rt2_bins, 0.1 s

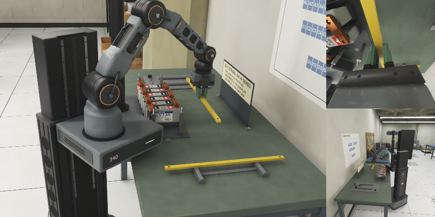R 141 468 163, 0 0 -100, 56 83 0, 15. Base. Camera 987 -651 739, -63 65 -42, 71 70 4

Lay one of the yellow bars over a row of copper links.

0 128 128 128 128 128 128 255 114 128 128
